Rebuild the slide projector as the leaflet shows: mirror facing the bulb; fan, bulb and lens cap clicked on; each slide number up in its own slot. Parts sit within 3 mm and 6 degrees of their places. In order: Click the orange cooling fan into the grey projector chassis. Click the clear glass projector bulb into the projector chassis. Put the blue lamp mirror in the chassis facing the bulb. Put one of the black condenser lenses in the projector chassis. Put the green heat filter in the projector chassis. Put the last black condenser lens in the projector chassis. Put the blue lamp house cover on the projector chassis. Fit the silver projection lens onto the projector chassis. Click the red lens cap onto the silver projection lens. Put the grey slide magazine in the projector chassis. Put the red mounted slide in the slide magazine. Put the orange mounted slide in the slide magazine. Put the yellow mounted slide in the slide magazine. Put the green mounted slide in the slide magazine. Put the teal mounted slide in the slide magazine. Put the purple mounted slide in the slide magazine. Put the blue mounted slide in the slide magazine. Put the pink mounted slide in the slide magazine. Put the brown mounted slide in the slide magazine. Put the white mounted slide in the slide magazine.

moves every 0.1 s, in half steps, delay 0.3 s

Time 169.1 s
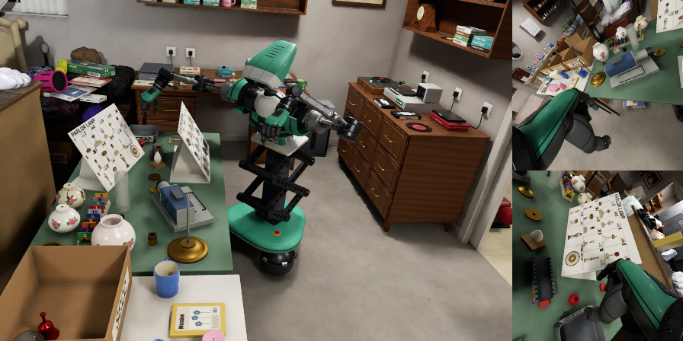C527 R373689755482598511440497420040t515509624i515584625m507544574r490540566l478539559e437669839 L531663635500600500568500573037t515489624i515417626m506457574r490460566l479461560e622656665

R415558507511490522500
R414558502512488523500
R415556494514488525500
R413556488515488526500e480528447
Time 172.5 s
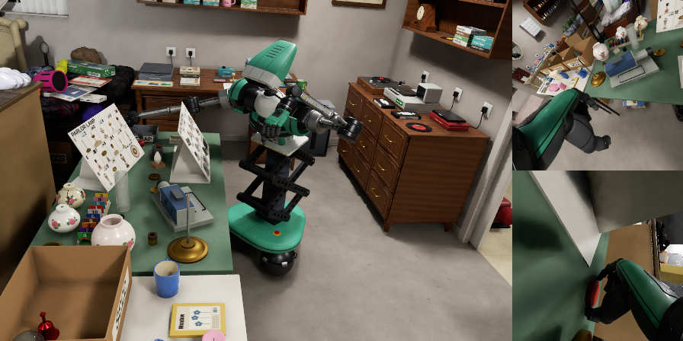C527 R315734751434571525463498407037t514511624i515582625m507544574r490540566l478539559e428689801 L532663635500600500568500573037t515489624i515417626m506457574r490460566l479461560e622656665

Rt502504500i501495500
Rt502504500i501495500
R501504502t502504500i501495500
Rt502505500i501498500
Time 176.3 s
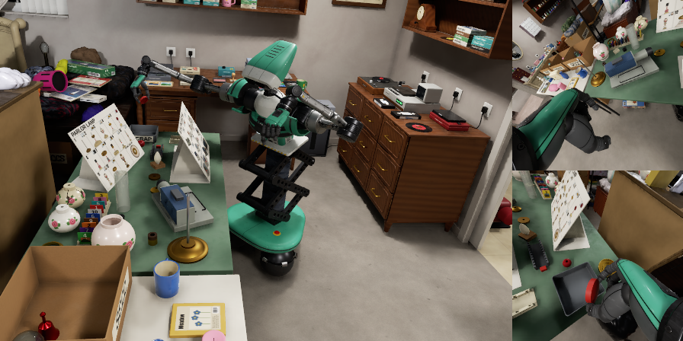C527 R358685805533593487429515432028t515517624i515575625m507545563r490542556l478542551e435667836 L531663635500600500568500573037t515489624i515417626m506457574r490460566l479461560e622656665

R499500498
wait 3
B501501500
B503504500
B506508500
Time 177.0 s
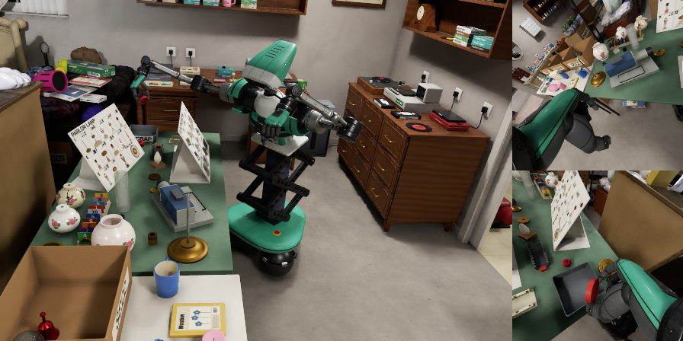C527 R358686804533593487429516431028t515517624i515575625m507545563r490542556l478542551e435667836 L531663635500600500568500573037t515489624i515417626m506457574r490460566l479461560e622656665

B509513499
B513518498
B516522497
B519526497
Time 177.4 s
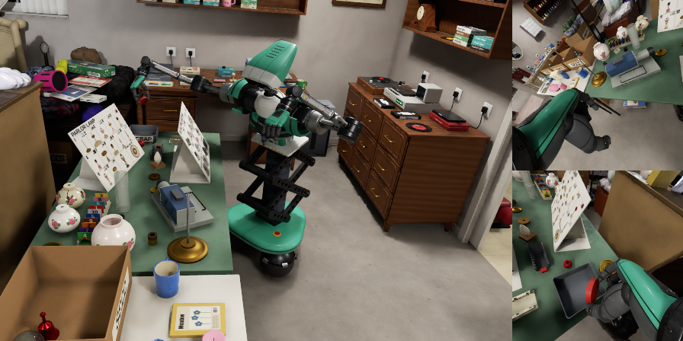C527 R359686801533593487429515432028t515517624i515575625m507545563r490542556l478542551e436667832 L532663632500600500568500573037t515489624i515417626m506457574r490460566l479461560e622656661

B522531496
B525535496
B527538496
B530541495
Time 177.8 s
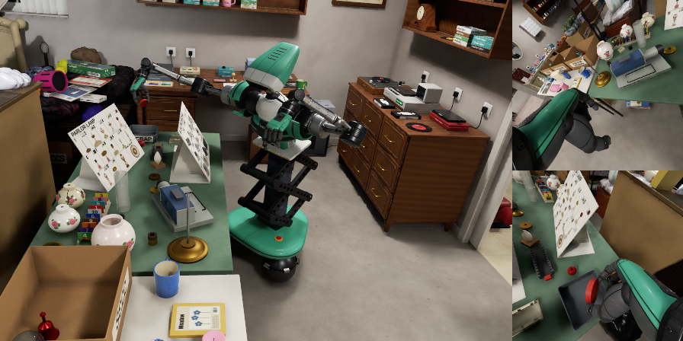C527 R361686791533593486428515432028t515517624i515575625m507545563r490542556l478542551e438667824 L533663621500600500569500573037t515489624i515417626m506457574r490460566l479461560e623656652

B532545494
B535548494
B537551495
B539554494
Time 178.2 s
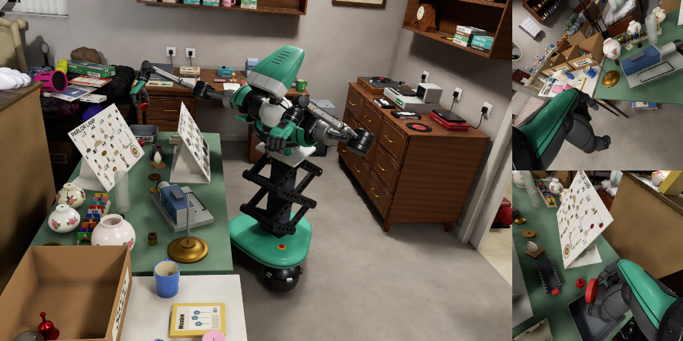C527 R366686771533593486427515433028t515517624i515575625m507545563r490542556l478542551e444667801 L535663598500600500570500572037t515489624i515417626m506457574r490460566l479461560e626656625

B540556493
R502498499 B541557493
B542559494
B543560493
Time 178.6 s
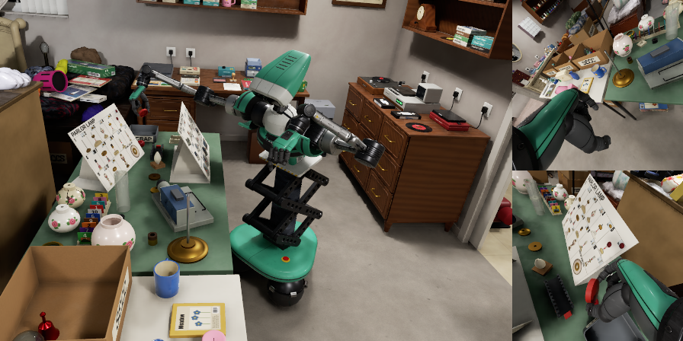C527 R371686747532593485426516435028t515517624i515575625m507545563r490542556l478542551e449667775 L537663571500600500571500570037t515489624i515417626m506457574r490460566l479461560e629656596

B544561493
B545561493
B545562493
B545562493
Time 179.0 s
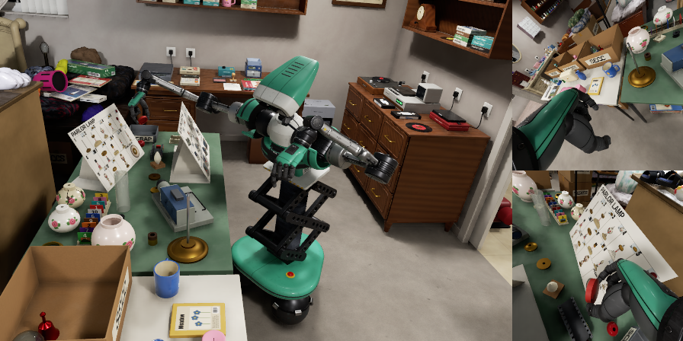C527 R377686720532593485425515436028t515517624i515575625m507545563r490542556l478542551e455667747 L539663540500600500572500569037t515489624i515417626m506457574r490460566l479461560e631656564

B544561493
B543560493
B542559493
B542557493
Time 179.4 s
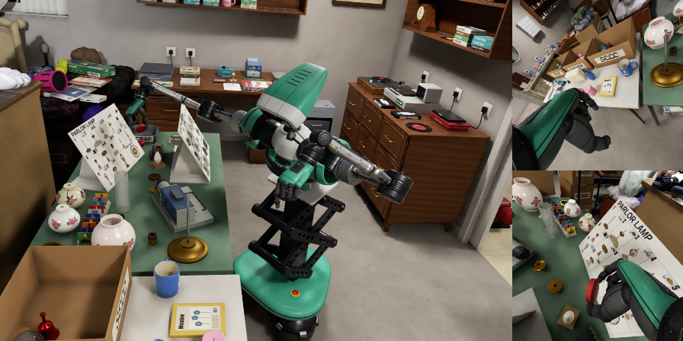C527 R381686692532593484423516438028t515517624i515575625m507545563r490542556l478542551e460667717 L540663509500600500574500567037t515489624i515417626m506457574r490460566l479461560e632656531

B540555494
B538553494
B536551494
B535548494
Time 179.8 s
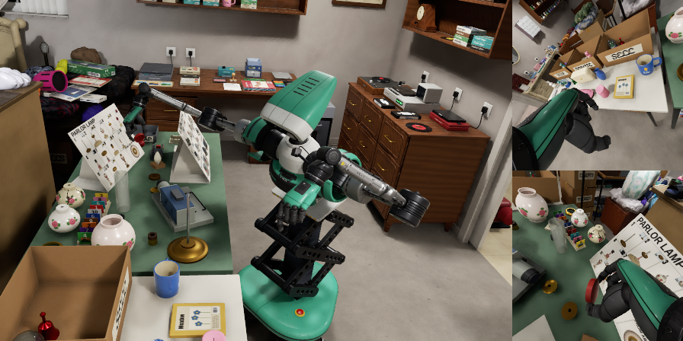C527 R385686665531593484422516439028t515517624i515575625m507545563r490542556l478542551e465667689 L540663479500600500575500566037t515489624i515417626m506457574r490460566l479461560e633656500

B533544495
B530541495
B527538496
B524534496
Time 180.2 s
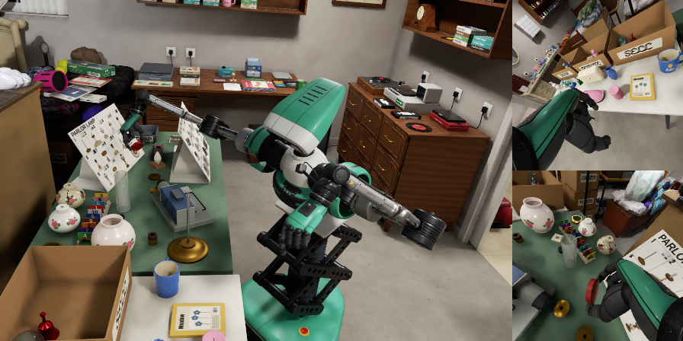C527 R388685646531594483421515440028t515517624i515575625m507545563r490542556l478542551e468667671 L540663458500600500576500565037t515489624i515417626m506457574r490460566l479461560e633656479

B521530497
B519526497
B516522497
B512517498
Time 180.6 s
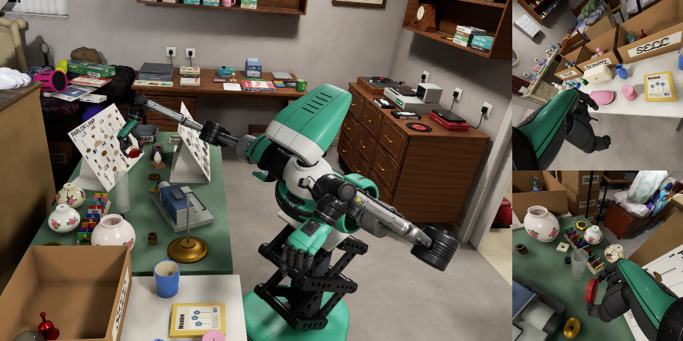C527 R390685627531593483420516442028t515517624i515575625m507545563r490542556l478542551e470667649 L540663437500600500577500564037t515489624i515417626m506457574r490460566l479461560e633656455

B509513499
B506508499
hold
hold
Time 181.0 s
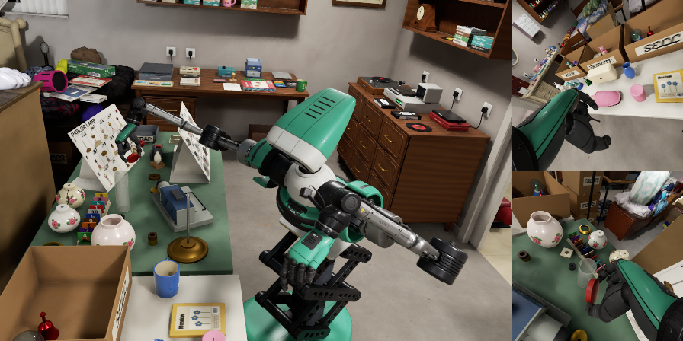C527 R391686619531593483420516442028t515517624i515575625m507545563r490542556l478542551e471667640 L539663428500600500577500563037t515489624i515417626m506457574r490460566l479461560e633656445

hold
hold
hold
hold
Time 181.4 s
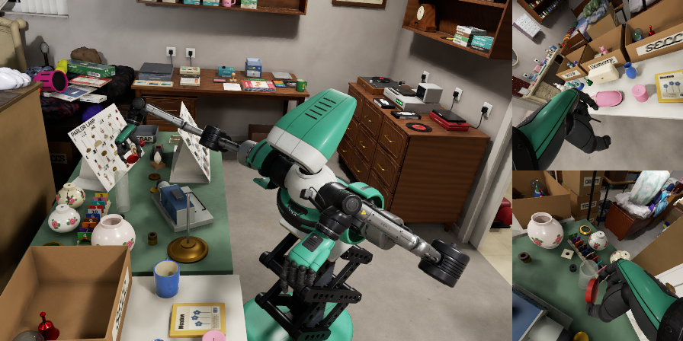C527 R391686619531593482420516442028t515517624i515575625m507545563r490542556l478542551e472667639 L539663427500600500577500563037t515489624i515417626m506457574r490460566l479461560e633656444

B502495497
B505489493
B507487492
hold
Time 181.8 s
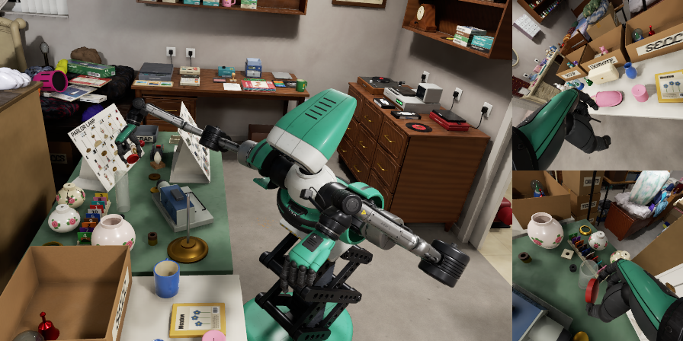C527 R391685619531594482420515442028t515517624i515575625m507545563r490542556l478542551e471667640 L539663427500600500578500563037t515489624i515417626m506457574r490460566l479461560e632656444

hold
hold
hold
hold
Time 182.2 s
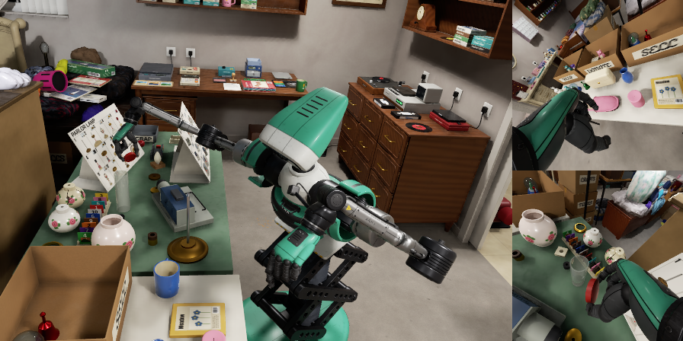C527 R387687624531593482419516443028t515517624i515575625m507545563r490542556l478542551e469667643 L531663430501600500579500562037t515489624i515417626m506457574r490460566l479461560e626656445

hold
hold
hold
hold
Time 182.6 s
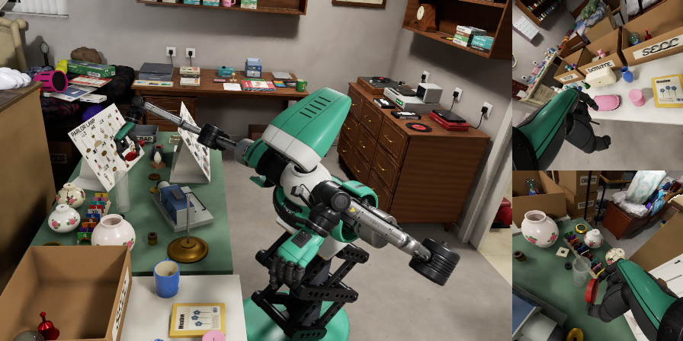C527 R388686624531593482419516443028t515517624i515575625m507545563r490542556l478542551e469667643 L532663430500600500579500562037t515489624i515417626m506457574r490460566l479461560e627656445

hold
R502500499
R509498486500506493500
R520496470498512487500
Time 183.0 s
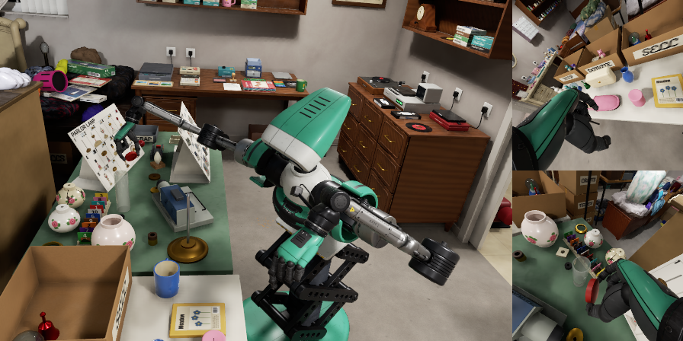C527 R388686624531593482419515443028t515517624i515575625m507545563r490542556l478542551e469667643 L533663430500600500579500562037t515489624i515417626m506457574r490460566l479461560e627656445

R531494454497516480500
R536494445496520475500
R537498440497522472500
R536502438497522472500
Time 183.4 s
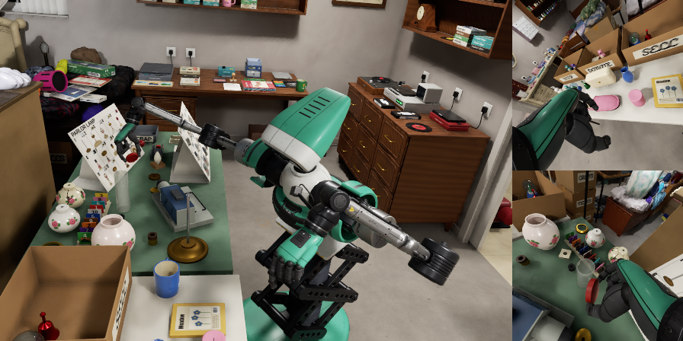C527 R392685618537590478417522449028t515517624i515575625m507545563r490542556l478542551e471667645 L533663430500600500579500562037t515489624i515417626m506457574r490460566l479461560e627656445

R533506438495522474500
R532508439495522474500
R531510442497522472500
R531512442497522472500
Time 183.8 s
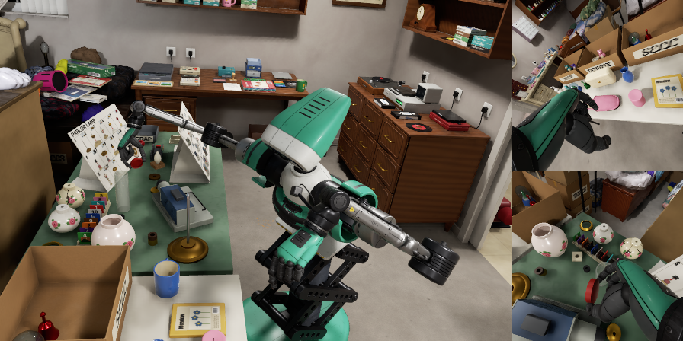C527 R399685606549582471416536460028t515517624i515575625m507545563r490542556l478542551e472667647 L533663430500600500579500562037t515489624i515417626m506457574r490460566l479461560e627656445

R530512443494522472500
R529512446495522474500
R527512450495520474500
R525512454495522474500
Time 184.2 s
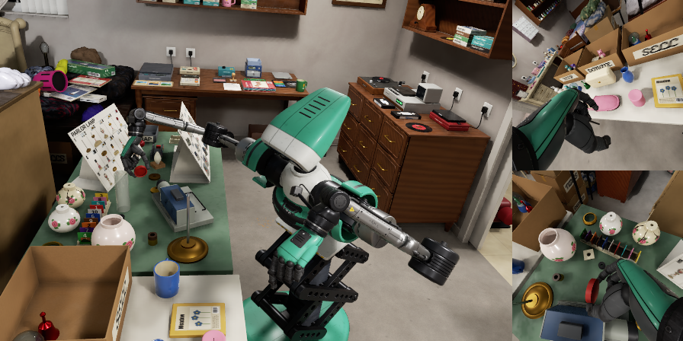C527 R407687591560568458420554474028t515517624i515575625m507545563r490542556l478542551e473667648 L533663430500600500579500562037t515489624i515417626m506457574r490460566l479461560e627656445

R523512458497522472500
R521510462497520472500
R517506470496516478500
R512504479496512485500
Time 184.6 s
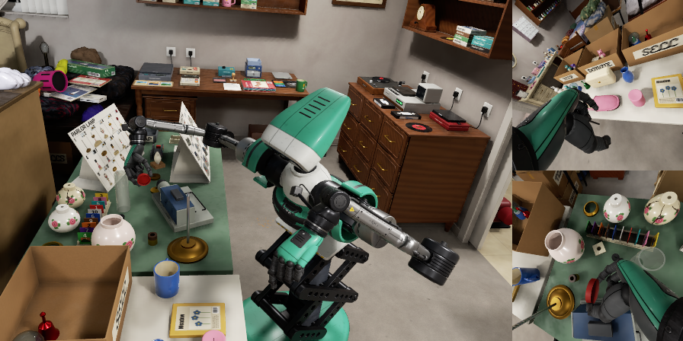C527 R413689580565555446429568484028t515517624i515575625m507545563r490542556l478542551e473667648 L533663430500600500579500562037t515489624i515417626m506457574r490460566l479461560e627656445

R507502490500508493500
hold
R500500500500500500500
R498500501
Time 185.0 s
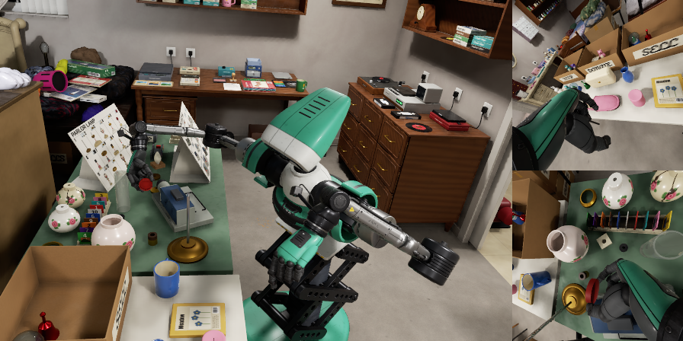C527 R416690575565545439437576489028t515517624i515575625m507545563r490542556l478542551e473668648 L533663430500600500579500562037t515489624i515417626m506457574r490460566l479461560e627656445

hold
hold
R500500500 L501494502
R500502500e503488500 L501486502e497496500
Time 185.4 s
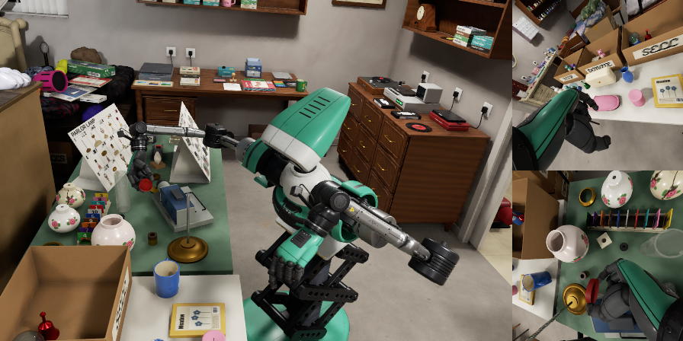C527 R415690575565545439437577489028t515517624i515575625m507545563r490542556l478542551e473668648 L533663430500600500579500562037t515489624i515417626m506457574r490460566l479461560e627656445

Re504480502 L501478502e497488500
R501498502e505474504 L503472500e500478500
Re504474502 L504468502498500501500e500474500
Re506472501 L501464502e498472501
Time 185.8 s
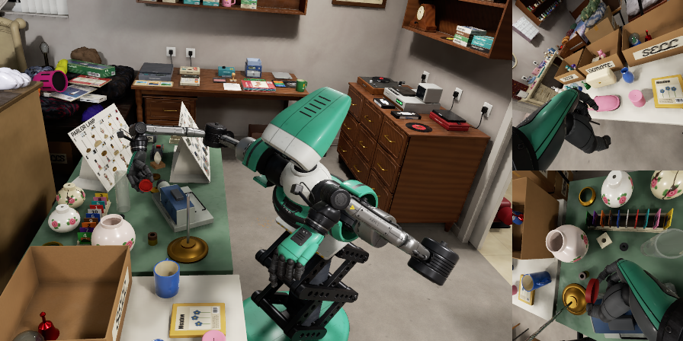C527 R415690575565545439436576489028t515517624i515575625m507545563r490542556l478542551e473666648 L533660430500600500579500562037t515489624i515417626m506457574r490460566l479461560e626655445

Re506474501 L500462500e496468498
Re504472499 L500460500e494468499
Re504470499 L500458500e496466501
R503500500e504470499 L500462500e497466502
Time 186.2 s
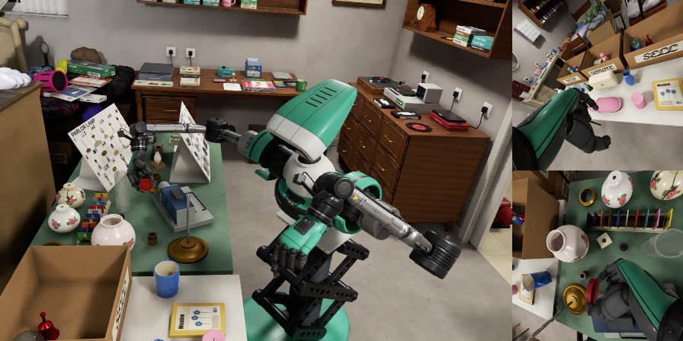C527 R416690575565545439437577489028t515517624i515575625m507545563r490542556l478542551e474660648 L533653430499600499579501562037t515489624i515417626m506457574r490460566l479461560e626649445

Re504470499 L499464498e497468502
Re503470498 L499466498e497468502
R500500500e503470498 L500470500e497470502
Re503474498 L500476500e500474503
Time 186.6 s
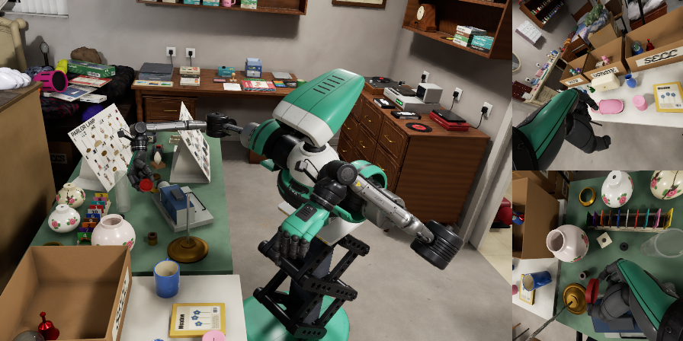C527 R416690575565545439437577489028t515517624i515575625m507545563r490542556l478542551e475654648 L533644430499600499579501562037t515489624i515417626m506457574r490460566l479461560e625641445

R500498500e503478498 L499482498502500499500e498480501
Re503486498 L499488498e494492499
Le492502499
hold
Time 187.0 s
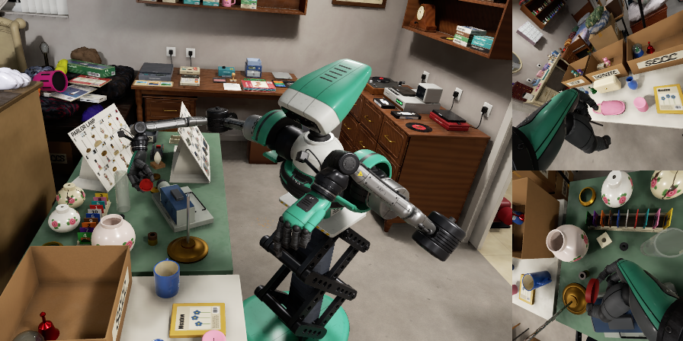C527 R416690575565545439437577489028t515517624i515575625m507545563r490542556l478542551e476648647 L533639430500600500579500562037t515489624i515417626m506457574r490460566l479461560e624636446

R500498500 L499500498
hold
hold
L501496502
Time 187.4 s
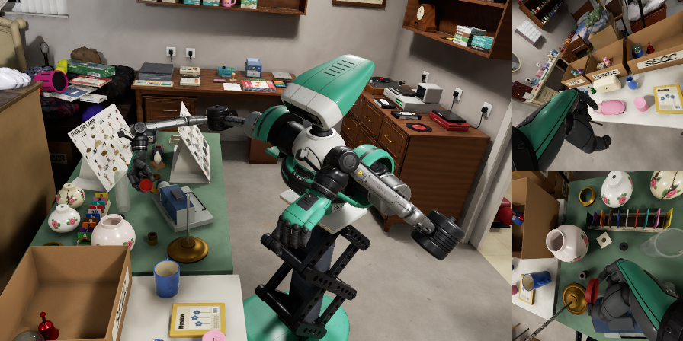C527 R416690575565545439437577489028t515517624i515575625m507545563r490542556l478542551e476648647 L533639430500600500579500562037t515489624i515417626m506457574r490460566l479461560e623636445

hold
Re498488501
hold
Re498484501
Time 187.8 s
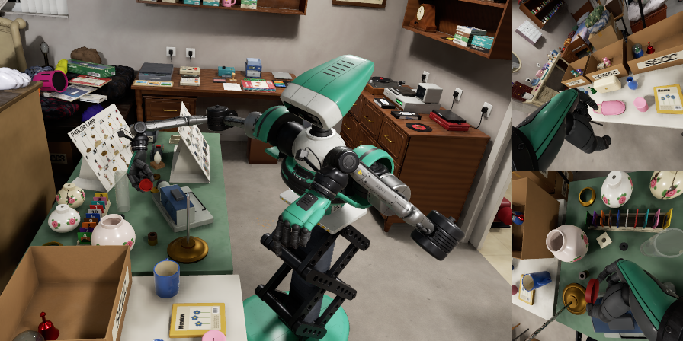C527 R416690575565546439437576489028t515517624i515575625m507545563r490542556l478542551e476647647 L533638430500600500579500562037t515489624i515417626m506457574r490460566l479461560e623636445

Re498480501
hold
Re501488502
Re501484502
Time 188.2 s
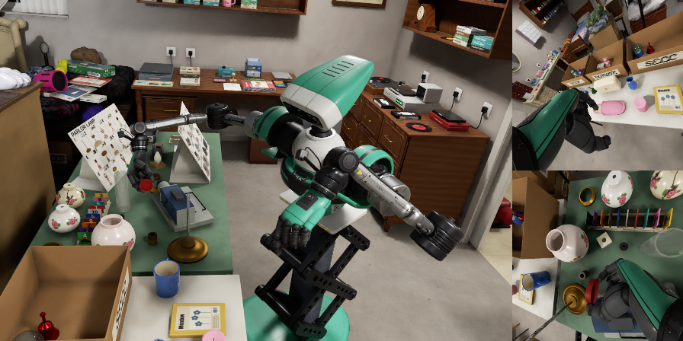C527 R415690575565546439436576489028t515517624i515575625m507545563r490542556l478542551e475644647 L533638430500600500579500562037t515489624i515417626m506457574r490460566l479461560e623637445

hold
Re497484500
hold
Re496484498
